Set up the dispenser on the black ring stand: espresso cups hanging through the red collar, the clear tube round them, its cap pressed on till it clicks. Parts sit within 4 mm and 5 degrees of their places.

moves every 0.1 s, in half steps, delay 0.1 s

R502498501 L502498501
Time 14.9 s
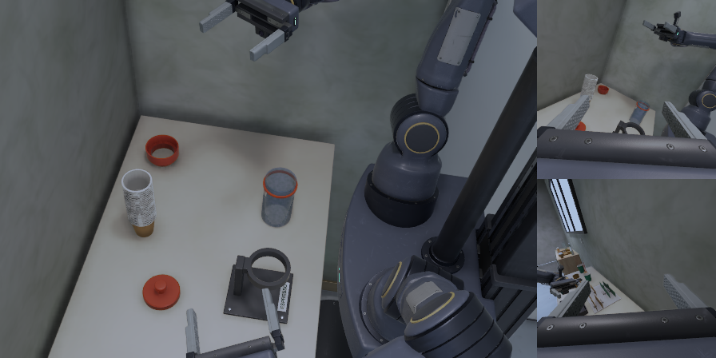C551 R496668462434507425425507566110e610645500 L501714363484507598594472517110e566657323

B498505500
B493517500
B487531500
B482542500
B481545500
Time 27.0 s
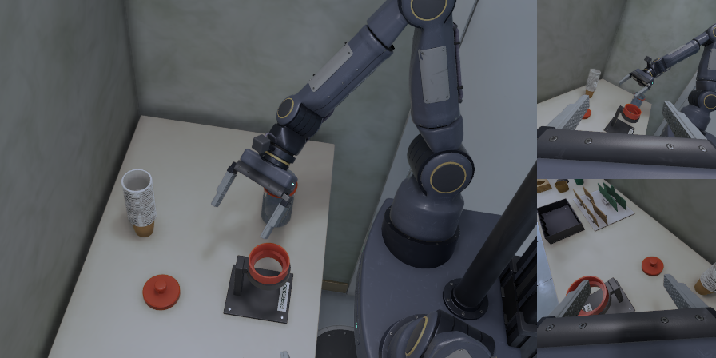C551 R500743425452563439422500562110e579648475 L508714338484507598594472517110e573657298

R410488564500520500500
R410492562500520500500
R407494561500520500500e454516486
R405496559500520500500
R408498554501518502500
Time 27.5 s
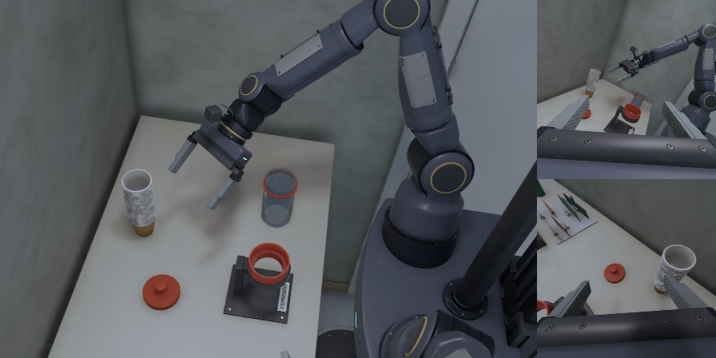C551 R475742441442564449434500575110e567652473 L508714338484507598594472517110e573657298

R412500549501514502500
R423504542500512500500
R440504530500508500500
R462502520501506502500
R483500511
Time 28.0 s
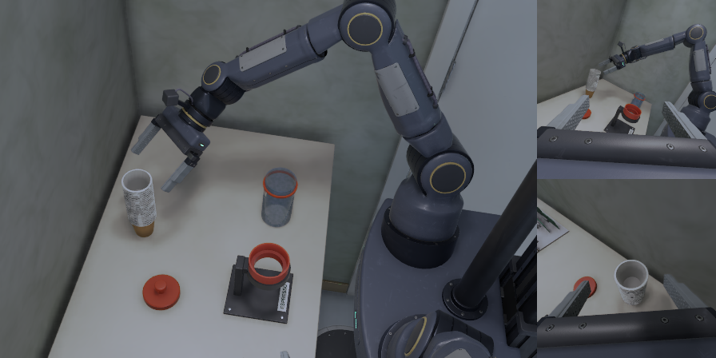C551 R457742451438564454441500581110e556658471 L508714338484507598594472517110e573657299

hold
hold
R502498501500500500500
hold
hold
R496508495
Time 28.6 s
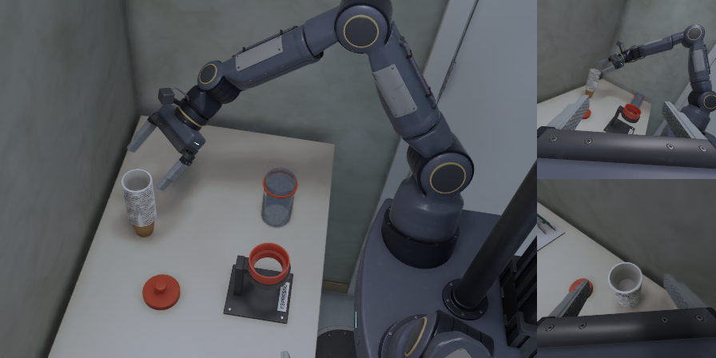C551 R456743451437564455441500581110e555658471 L508714338484507598594472517110e573657298

R491522490
R483536486
R481544485
R481546485
R483540486
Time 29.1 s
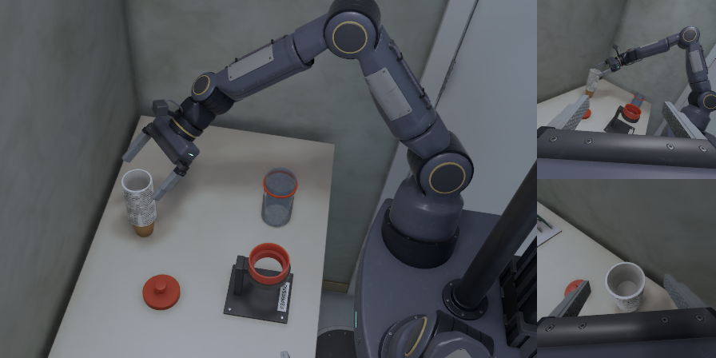C551 R452751448438564455441500581110e548664471 L508714338484507598594472517110e573657298

R488532489
R491522492500500500460
R496514495500498500460
R498506499500500500460
R500502500500500500460
